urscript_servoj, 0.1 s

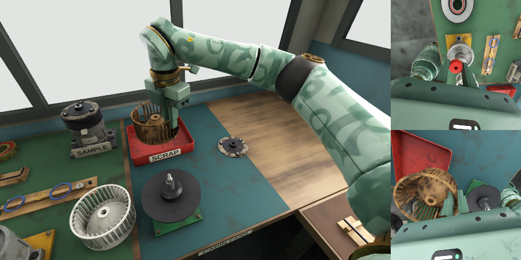R joints 102 34 -81 86 -133 126 -106, 547 -191 1036, -1 0 -100, -92 -39 1, 10. L joints 142 54 -124 111 144 -101 143, 450 283 1074, 1 0 -100, 90 -44 1, 28. Torso joints 294. Base. Camera 158 -43 1341, 67 -39 -63, -50 -86 0
servoj([1.7760, 0.6005, -1.4146, 1.4935, -2.3149, 2.2021, -1.8530]) # right
rq_move(231) # right
servoj([2.4791, 0.9431, -2.1665, 1.9342, 2.5155, -1.7640, 2.4979]) # left
rq_move(189) # left
set_torso([0.294])
set_base([0.000, 0.000, 0.0000])

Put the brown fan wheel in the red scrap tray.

servoj([1.7124, 0.5221, -1.4182, 1.2878, -2.3481, 2.1110, -1.8015]) # right
rq_move(237) # right
servoj([2.4792, 0.9438, -2.1664, 1.9335, 2.5166, -1.7644, 2.4969]) # left
rq_move(254) # left
set_base([0.000, 0.000, 0.0001])
